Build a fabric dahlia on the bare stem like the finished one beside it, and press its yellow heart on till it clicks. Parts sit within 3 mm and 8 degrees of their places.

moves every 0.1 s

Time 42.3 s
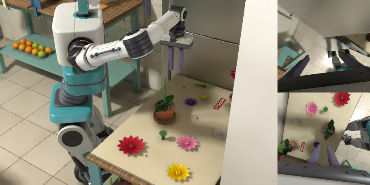C534 R538710601502600506408500540030e496640531 L507685711500600499511499401128e448637754

R533526538507500497500
R533526537507500496500e520512525
R533526538507500496500e518513525
R533527537506500496500e518516527
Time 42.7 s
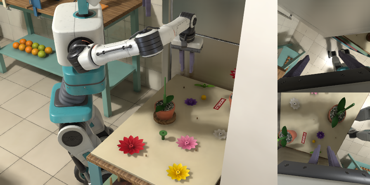C534 R552721617506599516408499540030e506646542 L507685711500600499511499401128e448637754

R533528536506500497500e517519528
R533527537507500497500
R532528537508500496500
R532528537509500495500
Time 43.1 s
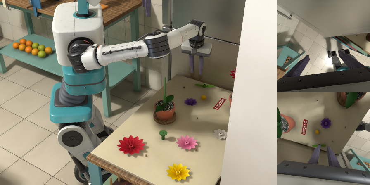C534 R566733633510596525408499539030e513655556 L507685711500600499511499401128e448637754

R532529535507500496500
R530531532504500497500
R523530526
R515526516502501498500
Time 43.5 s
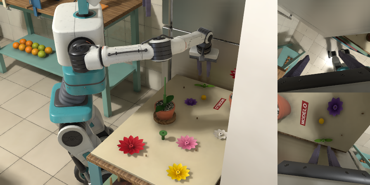C534 R577745646512594530408499539030e517668571 L507685711500600499511499401128e448637754

R508520507
R503513501
R501506500
hold
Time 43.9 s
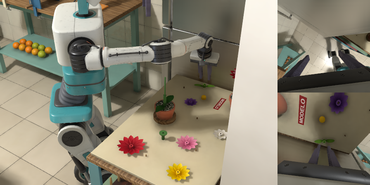C534 R578750647514594531408500540030e517672573 L507685711500600499511499401128e448637754

hold
hold
R500506499500500500495
R500512499
R500517500
